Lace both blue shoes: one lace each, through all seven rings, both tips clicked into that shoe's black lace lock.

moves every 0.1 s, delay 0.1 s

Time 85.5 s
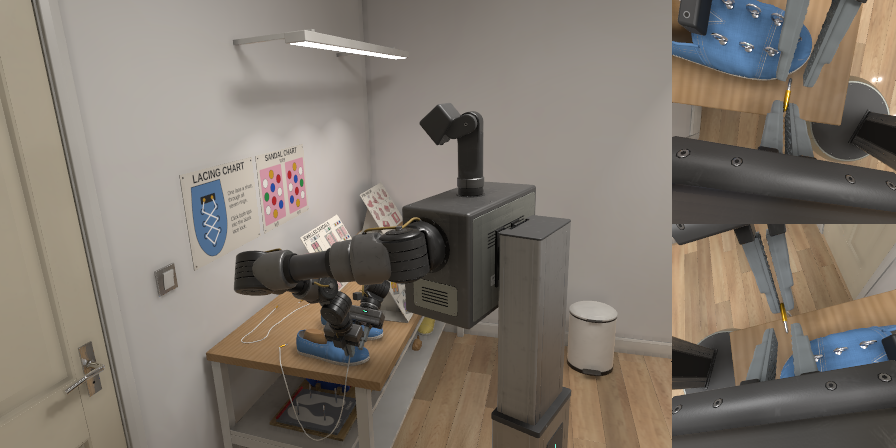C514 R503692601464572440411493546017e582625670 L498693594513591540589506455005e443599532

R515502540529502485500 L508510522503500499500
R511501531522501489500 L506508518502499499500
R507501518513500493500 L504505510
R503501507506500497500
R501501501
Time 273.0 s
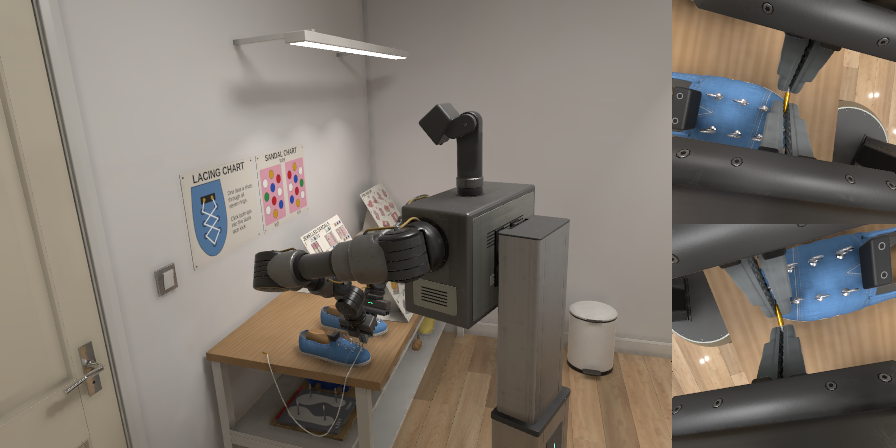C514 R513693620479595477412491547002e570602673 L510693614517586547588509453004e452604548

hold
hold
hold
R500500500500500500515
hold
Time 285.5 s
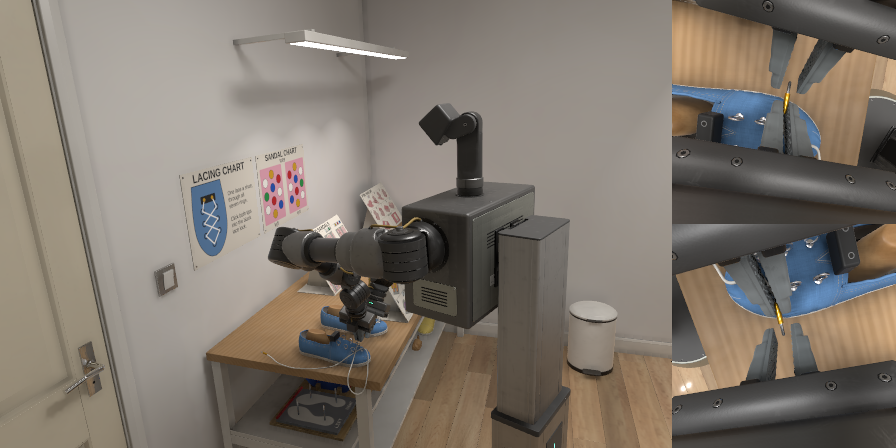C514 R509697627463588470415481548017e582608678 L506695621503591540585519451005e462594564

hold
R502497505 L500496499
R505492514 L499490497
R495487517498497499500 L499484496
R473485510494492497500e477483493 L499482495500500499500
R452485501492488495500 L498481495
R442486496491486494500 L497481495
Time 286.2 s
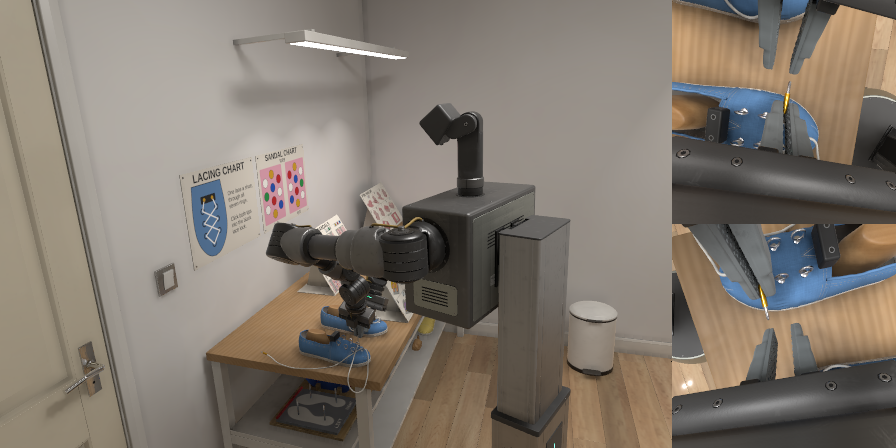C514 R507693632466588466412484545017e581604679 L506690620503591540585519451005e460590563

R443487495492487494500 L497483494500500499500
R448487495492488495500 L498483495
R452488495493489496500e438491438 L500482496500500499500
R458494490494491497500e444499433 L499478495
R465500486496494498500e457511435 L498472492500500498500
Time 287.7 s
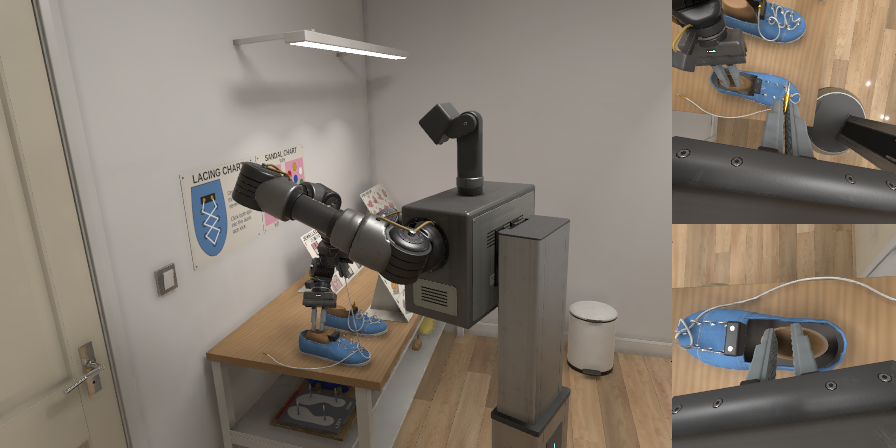C514 R471688626488582444402500521017e538604638 L497628604515590540588506454005e450543532

L494459491
L496474495500500498500
L498488499
L499496501500500499500
hold
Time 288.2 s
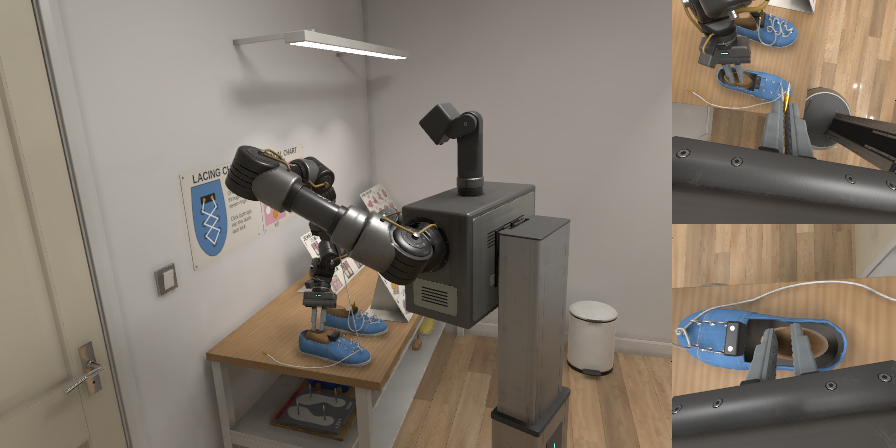C514 R471688626488582444402499521017e538604638 L495610600520590540589501454004e451534519

hold
L499499500
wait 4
L499501498
L493506490
L485513479
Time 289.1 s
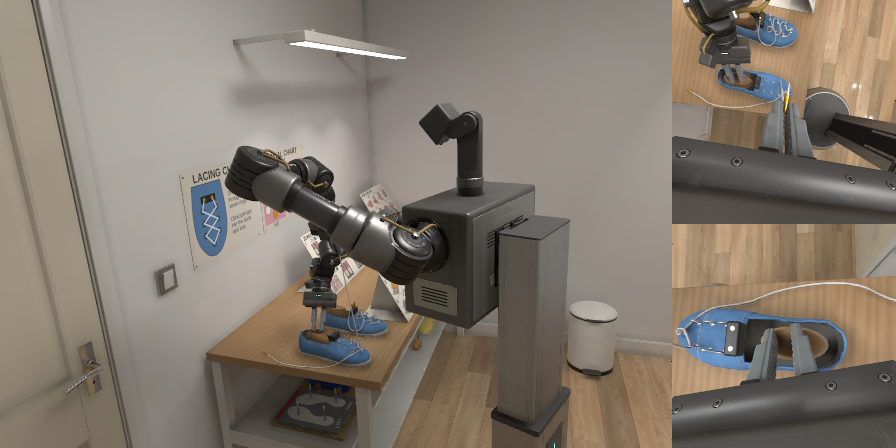C514 R471688626488582444402499521017e538604638 L494611600520590540589501454004e451535519

L475522465e485518463
L469530455e484524452
L466536450e484531445
L466540451e486536444
L468543453
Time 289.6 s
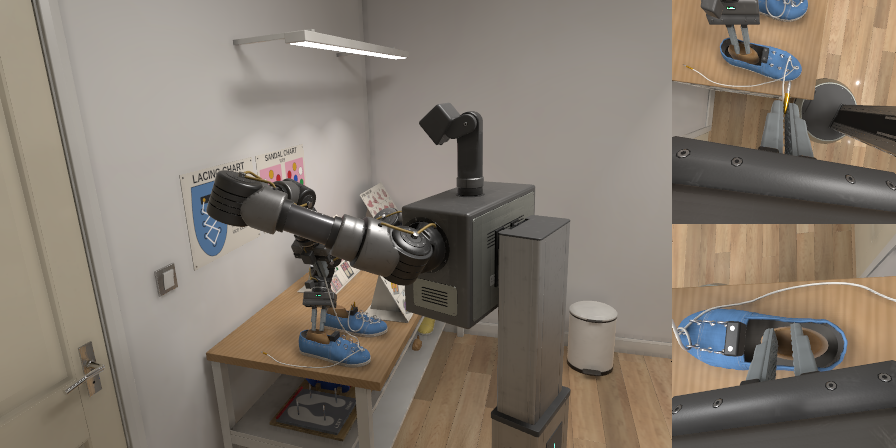C514 R471688626488582444402499521017e538604638 L481623581520589540589501454004e444544500

L470547455
L472550457
L474553459
L476556463e504537465
L479559466e505538470
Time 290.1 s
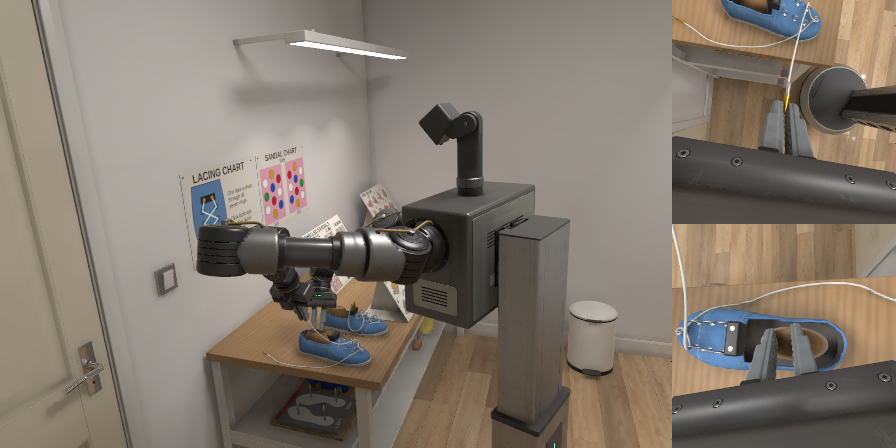C514 R471688626488582444402499521017e538604638 L467647560520589540589500454004e441565476

L482563471e504539476
L484565474
L486566478
L488565483e502535497
L495554501
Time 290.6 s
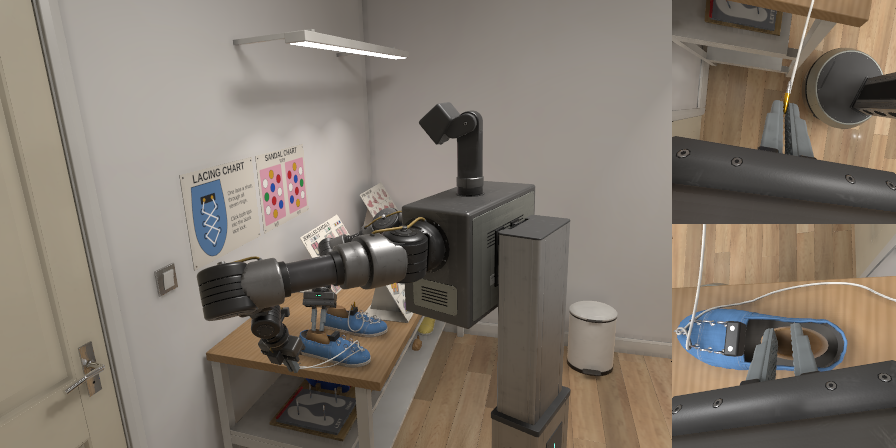C514 R471688626488582444402499521017e538604638 L458679546520590539589500454005e442583466

L502541520
L507523544
R501502502 L510509559
R504494507 L515501565503500500500
R508486512501501499519 L521501562506500500500e494512548
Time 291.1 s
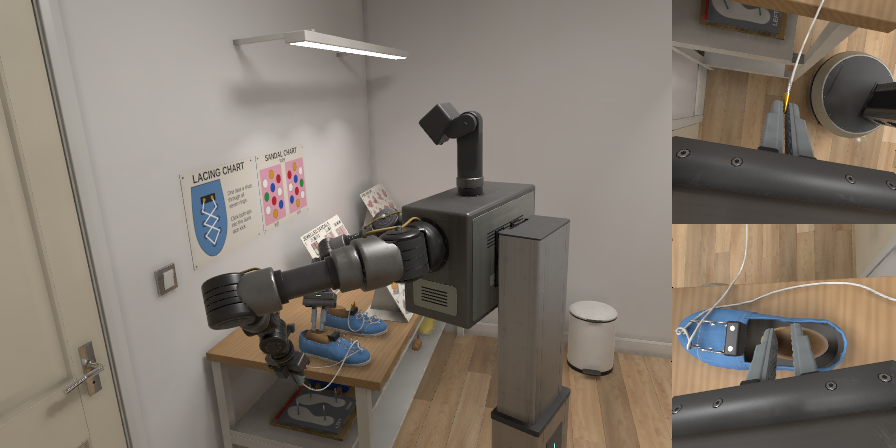C514 R471688626488582444402500521017e538604638 L461693562520590540589500454005e439594481

R518481509506503499500 L527503552510500499500e499517535
R527481499511505498500e528476550 L531503543512500499500
R534482490517506498500e533483549 L534504536514501499500
R536490481520508497500 L536505534516501499500
R536498475522509498500 L536505533516501499500
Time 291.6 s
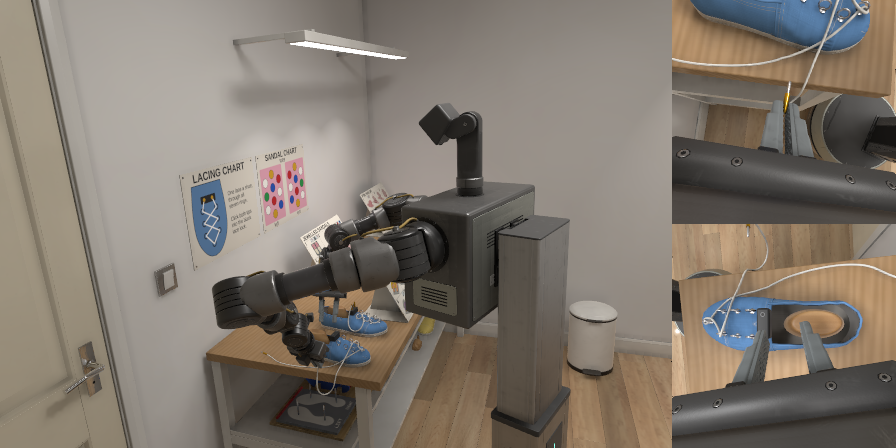C514 R482680626487590459404498528036e548595656 L475695585522581554588507454005e438603498

R535513473523511498500 L532506532514500499500
R531523476524511499500 L526505531510500499500
R524527482519509499500 L519504527506500499500
R514521490513505500500 L513502522
R507512496506503500500 L507501513
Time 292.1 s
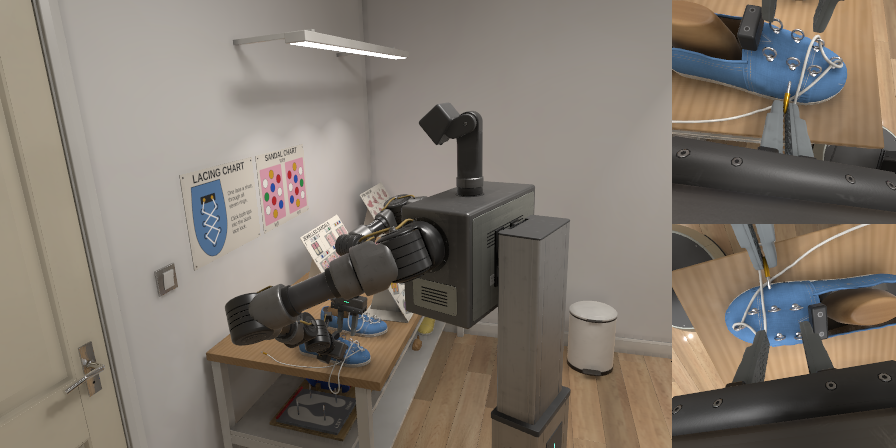C514 R496688616485599496410488541036e549596657 L488698600524570567588513455005e442616505

R503505499 L503501506
hold
R500500500
hold
hold
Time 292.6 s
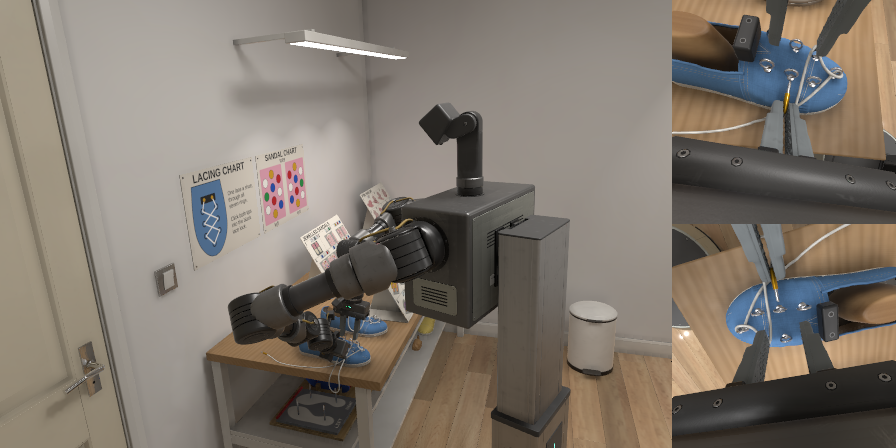C514 R497690615485599499410486542036e548598655 L489698602524570567588513455005e443618508

hold
hold
R500500500501500500474 L501501502502500500500
L501502503
L502502504502500499500
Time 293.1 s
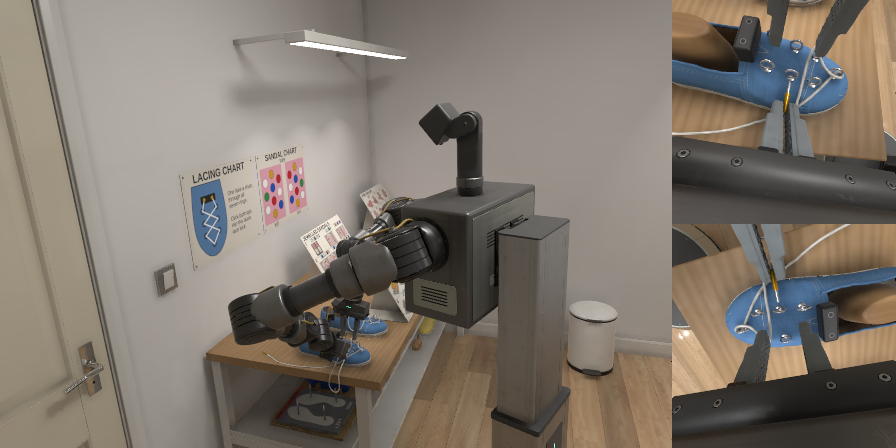C514 R497690615485599500410486542026e548598655 L489698602524569568588514455005e443618508

L502500504
R501501500 L503499505500500500500
L504498506499499501500
R500503499 L505498507499498501500
R499504499500500499500 L505498507499498501500
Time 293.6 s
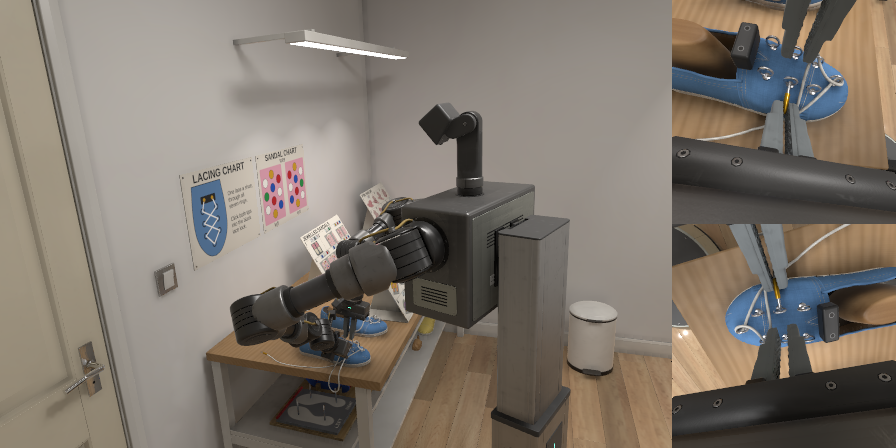C514 R497690615485599500410486542010e547598654 L491698605524569569589514456005e444619510

R499505498 L504498506498498501500e500497512
R499506498 L503498506e499495512
R498508498 L503498505e500497509
R498510499 L502499504499499500500
R499508499
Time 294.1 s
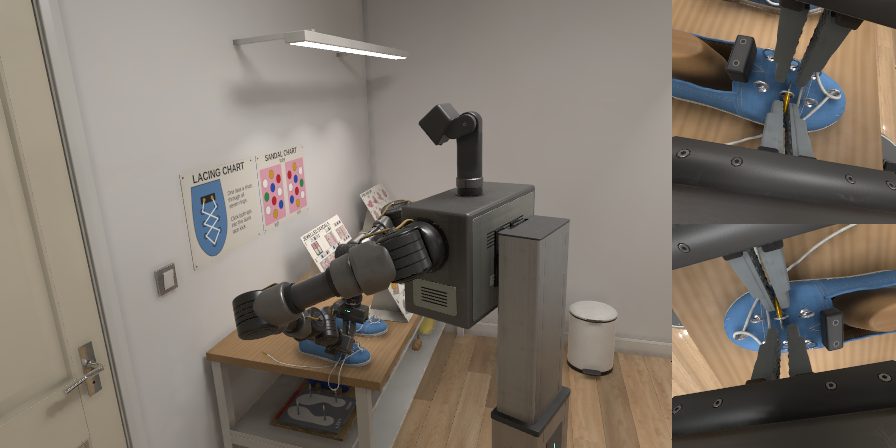C514 R496693614486599500410487542010e546600653 L492697607521570568590514458005e444618515

R499506500
R499503500
R500502500500500500490
hold
hold
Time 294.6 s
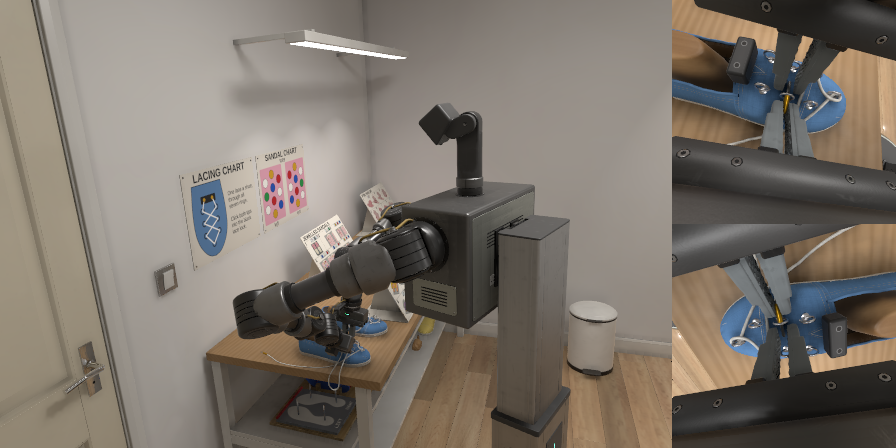C514 R496696614486599500410487542010e546602652 L492697608521571568590513458005e444618515

hold
hold
hold
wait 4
L500500500500500500510
L500500500500500500505
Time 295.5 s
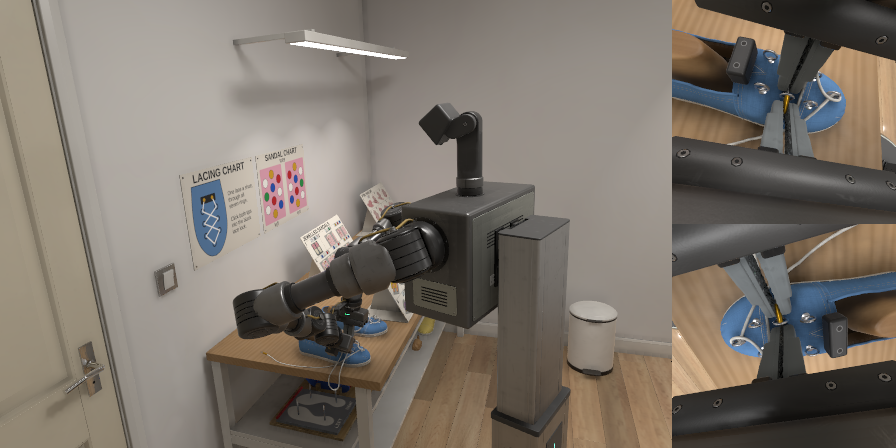C514 R496696614486599500410487542002e546602652 L493697608521571567590513458005e444618515

hold
hold
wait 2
R500499501501500500500 L500498498503501499500
R501499501502500499500 L499494495507501497500
R502499502506501497500 L497490491511502495500
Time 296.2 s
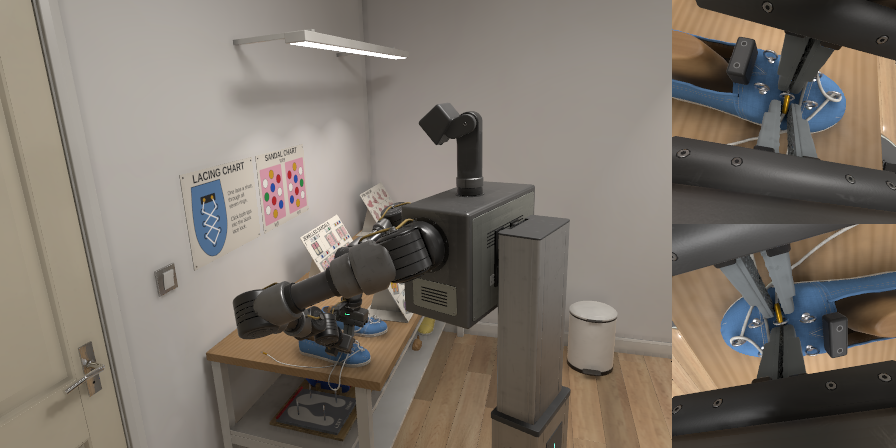C514 R496696614486599500410487542002e546602652 L493697608521570568590513458009e444618515

R503497503511503495500e483491478 L497487488515502493500
R504495505514504494500e478486471 L496486488515502493503
R504493507515504493500e479481470 L498488491510501496500
R504493507511503495500e483485475 L500491498
R504493508506501497500e493488490 L502495504499500501500
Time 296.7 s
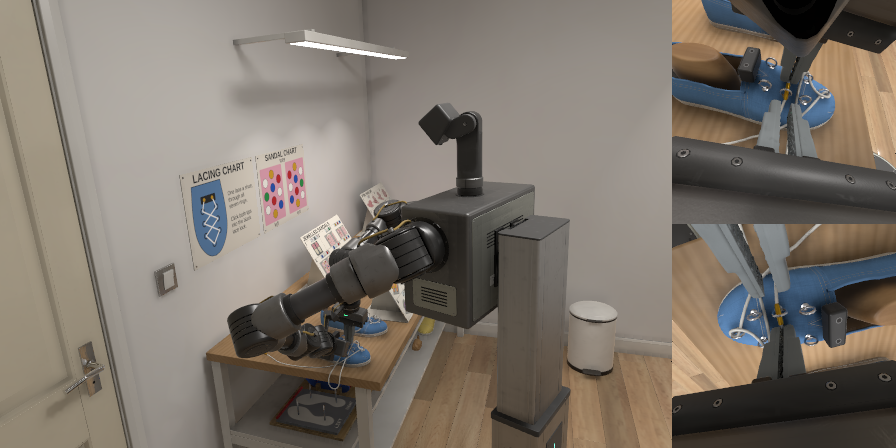C514 R497694616494598517411487544002e539597642 L491692603529553580590513458013e444622501

R505495507 L503498507496500502500
R504496506 L504498509494500502500
R503496505 L505498510493500503500
R503495506 L505497511492499504500
R504496506496500502500 L506497512490499505500
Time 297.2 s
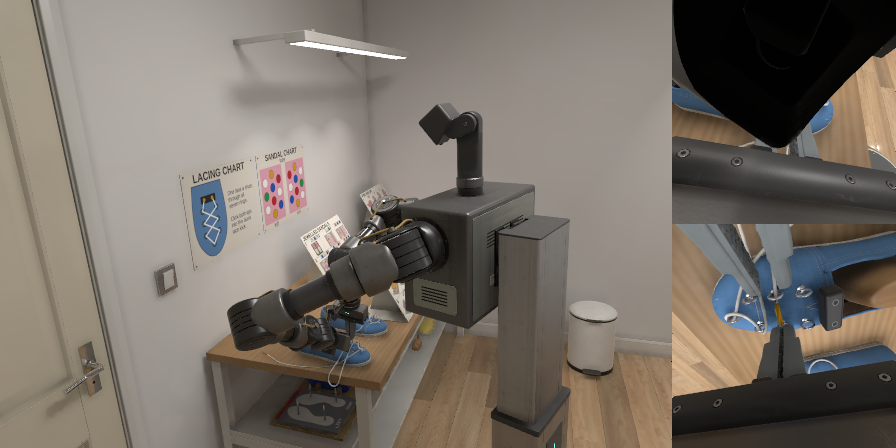C514 R499692619497597522411487544002e537594641 L492690606528559576589513457012e443619506

R503497506488499506500 L507495514489499505500
R502498506481497509500 L508496516487499506500
R502499506476497511500 L509498517486499506500
R502499504479497510500 L507502516488499506500
R501499503 L504507511
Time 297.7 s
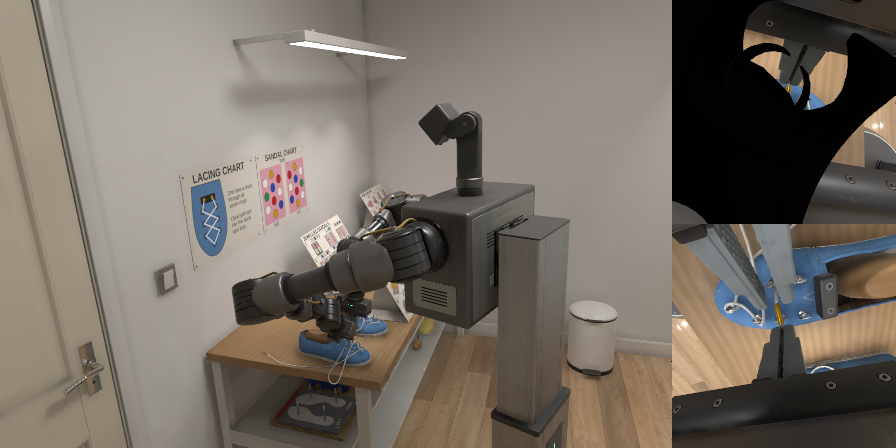C514 R500690622487599502411487544002e549594657 L496688613520574564589513456012e443611523

L502509505
L499506500
R499500497500500500500
R500500500
hold
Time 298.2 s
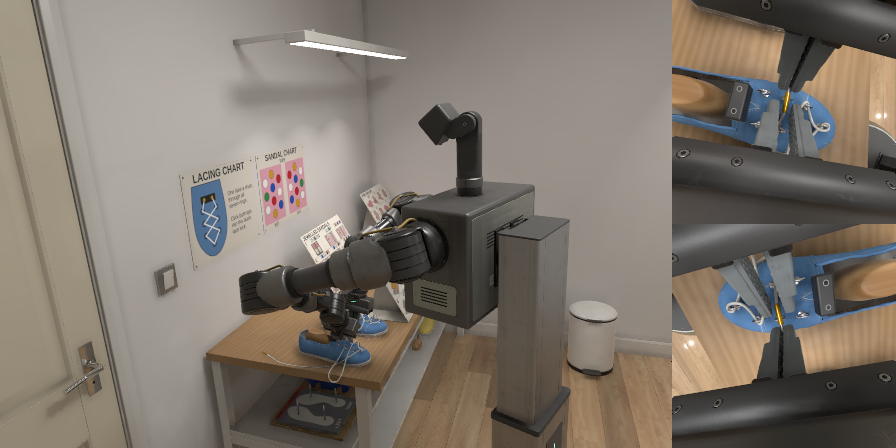C514 R500690622482598492411487544002e556596664 L497691616518578560589514456012e446611530

hold
hold
R499500498
hold
R500500499
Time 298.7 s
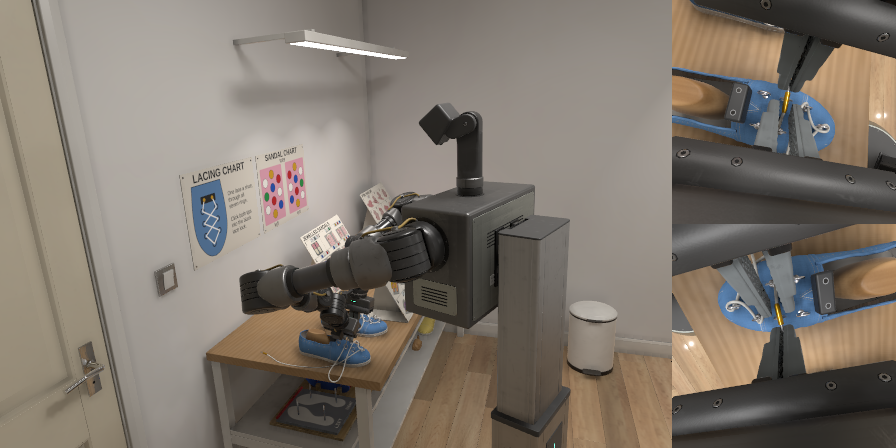C514 R500690622481598491411487544002e556596664 L497691616518578560589514456012e446611530

hold
hold
hold
L500500499500500500487
L500500500
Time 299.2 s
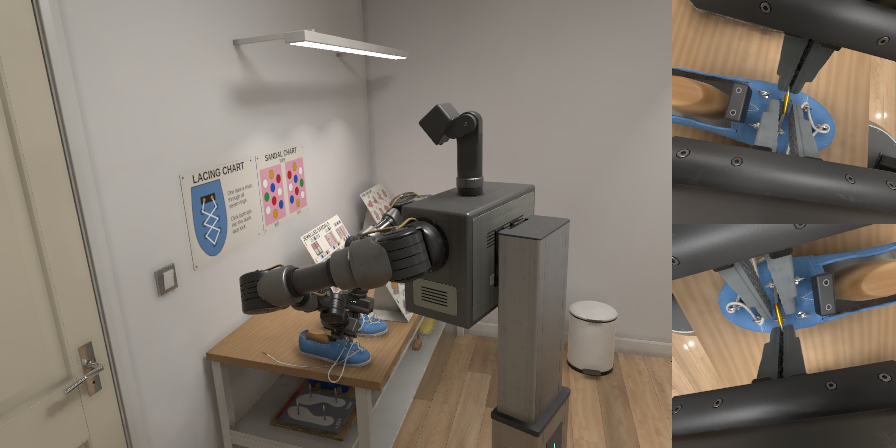C514 R500690622481598491411487544002e556596664 L497691616518578560589514456012e446611530

hold
hold
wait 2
R500499500500500500515
hold
hold
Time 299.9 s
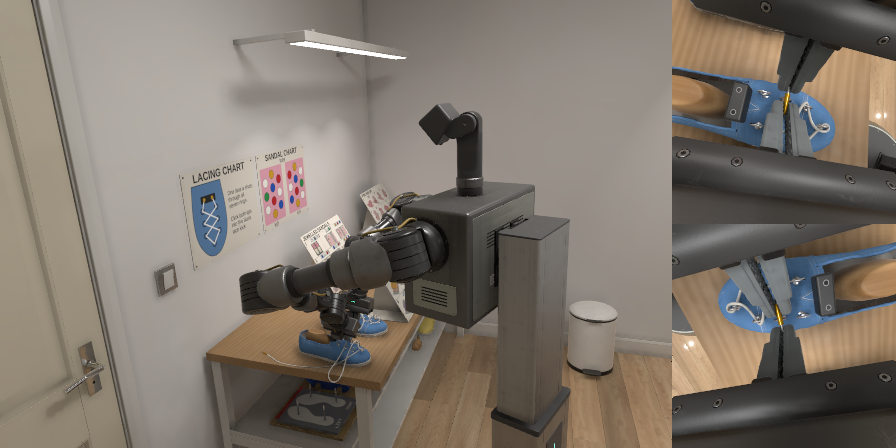C514 R500690622481598491411487544002e556596664 L497691616518578560589514456005e446611530

hold
hold
hold
R502499504499500501500 L500499500496497502500
R504497510498499503500 L499498499490492505500
R505495516496498505500 L498496500485487509500
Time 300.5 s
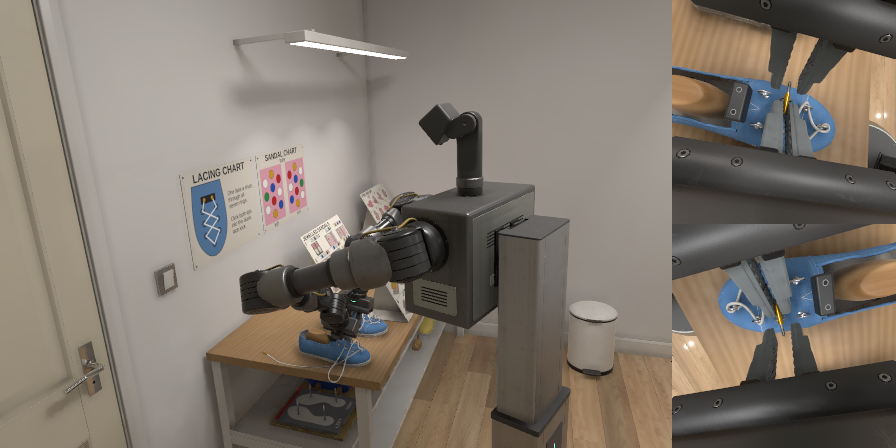C514 R500690622481598491411487544017e556596664 L497691616517579559589514457005e446610531

R505496519494497507500 L497495500483485511500e521469559
R503499518491495510519 L496495500482484512500e528470563
R500503517489494513500 L495495498481484513500
R497504515488493515500 L496497497481483513500
R496504514488494514500 L496497497481483513500e547478558
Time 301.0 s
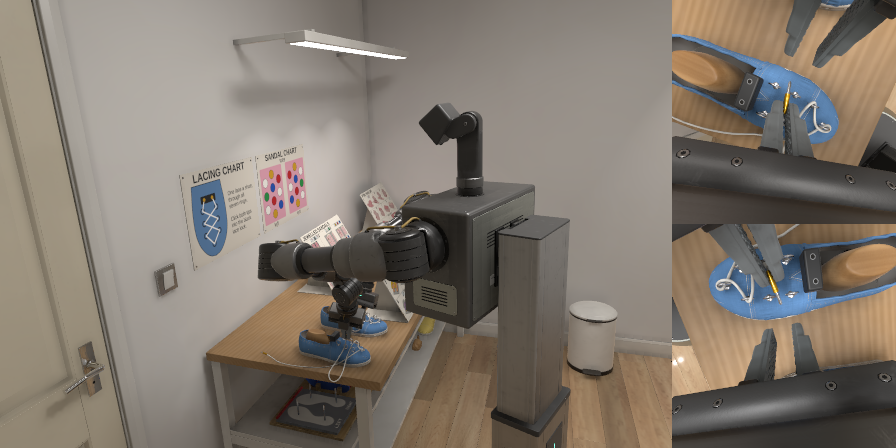C514 R502689630469593479411479540026e571599675 L495689615491592537595520474005e456599556

R496503512489495513500 L496499497482484512500e549478552
R496503511490495512500 L497499497484486510500e546478543
R498503508493496510500 L498500497488490508500
L498499498494495504500
R499500501 L499500498
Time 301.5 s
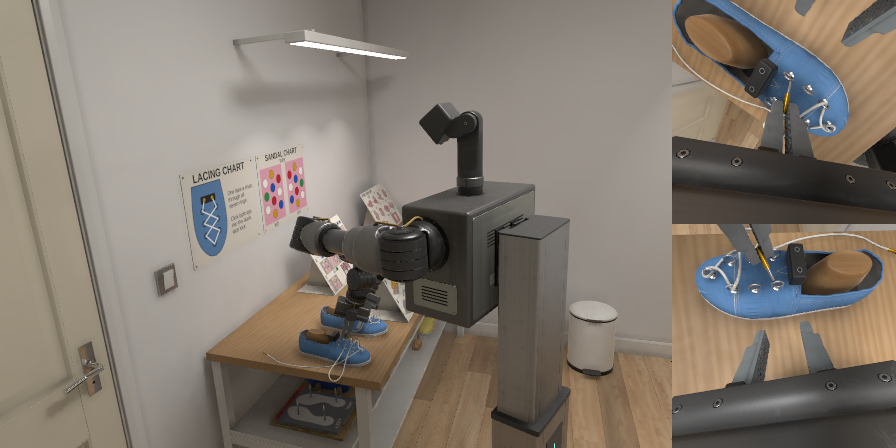C514 R500691636454579460413467537036e586607680 L494689614468595507594532490005e477590578

hold
L500500499500500500500
hold
R501500500499500500473 L500500501500501500500
L497502500500507500500e498496499
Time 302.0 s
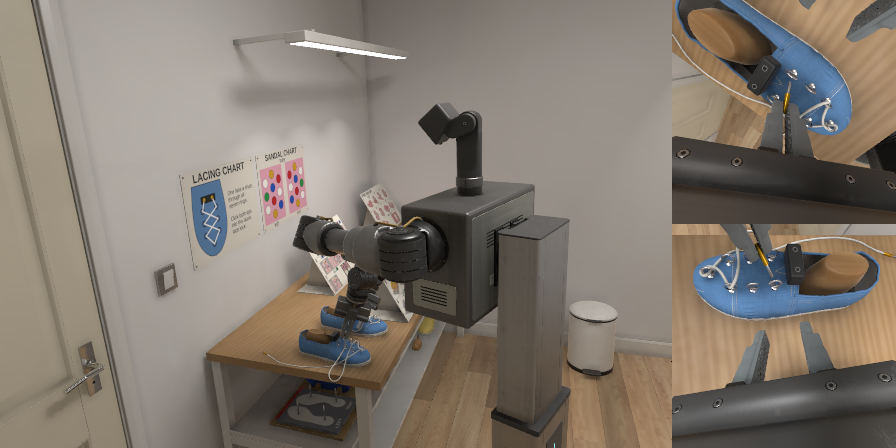C514 R500691636453578460413466537036e587608680 L493689614467594505594533491005e478590579

L494504499500513500500
R499500499 L494504499500511500500
R499500499 L497504501
R499501497 L499504504501504500500
R498501496 L500504507503507500500
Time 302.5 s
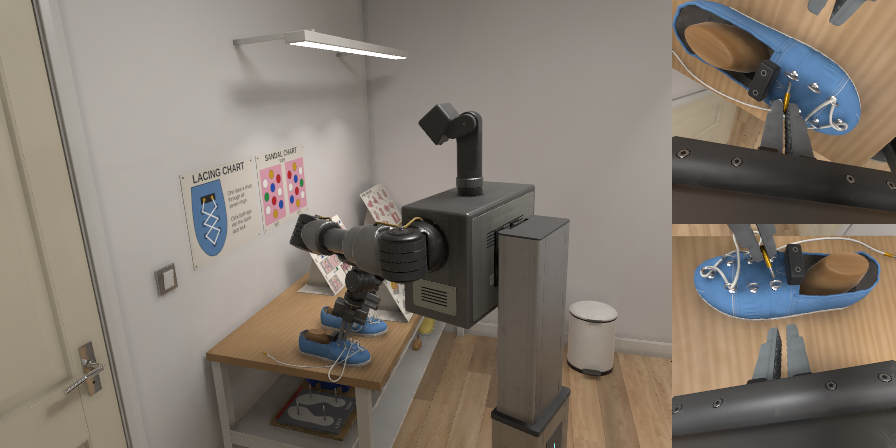C514 R500691636453578459413467537008e587608680 L492690614468594509592533479005e476589578

R496502491 L499504507505509499500
R493503487 L498505507507510498500
R490505482 L498506507510511497500
R488505480 L499505507511511496500
R489506482 L500503505509509497500
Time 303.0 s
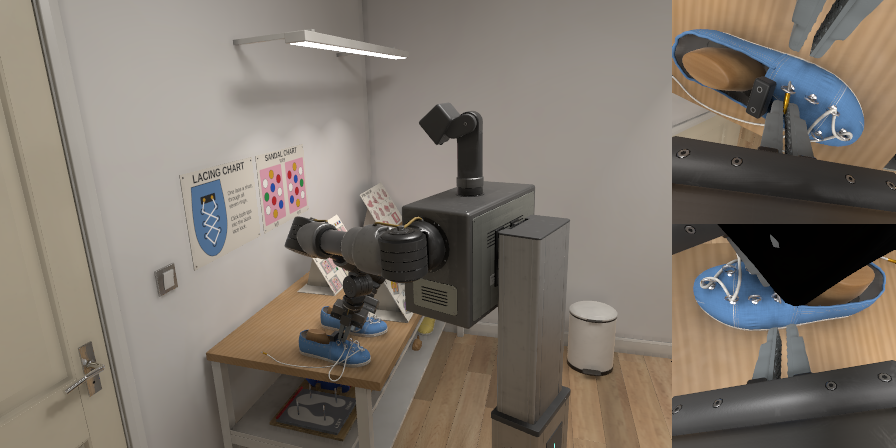C514 R497692632453578459413467537008e583610678 L491693618472594522589534469005e472590574

R492508486 L500501503507506498500
R495507492
R497505496 L500500501
hold
R499501499500500500492
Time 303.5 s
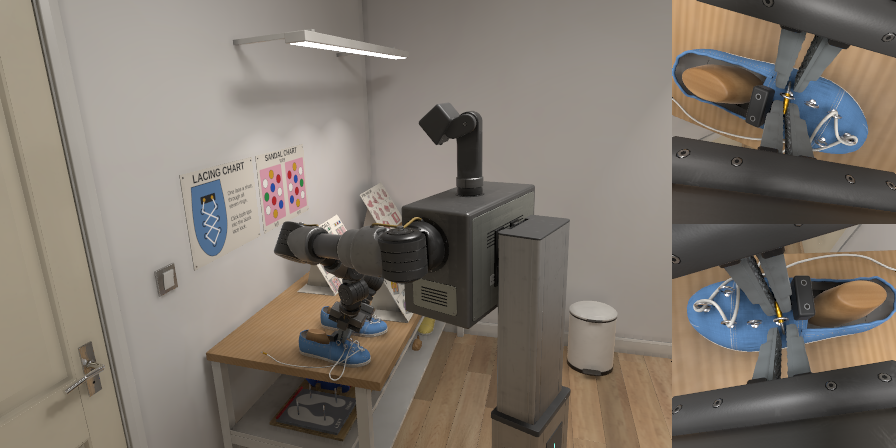C514 R494696626453578459413467537008e579613675 L491693619477592533587534464005e466591569

hold
R500500500
hold
hold
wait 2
L500500500500500500510
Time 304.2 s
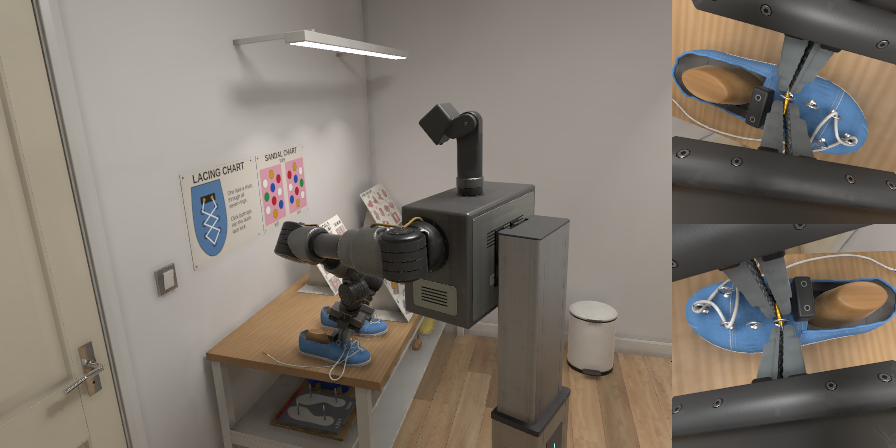C514 R493696625453578459413467537002e578613675 L491694619477592533587534464005e466591569

L500500500500500500505
hold
hold
hold
R500500501 L501497499502501499500
R501501502501501499500 L502493497504502498500
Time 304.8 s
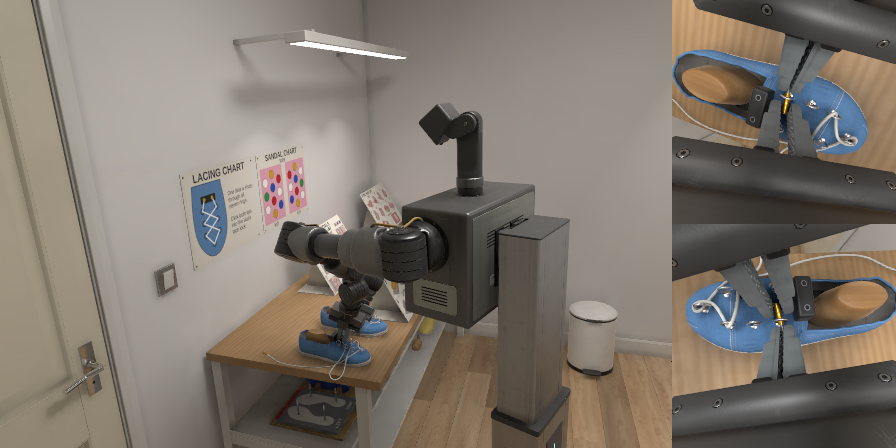C514 R493696626453578459413467537002e578613675 L491693619478592533587534464009e466591569

R502501504504502499500 L502488495507503497500
R502501506506503498500 L502486495508503497503
R503500508507503498500 L503486498508503495500
R503500509506503497500 L504489502508504493500
R503501508 L504494506508504492500
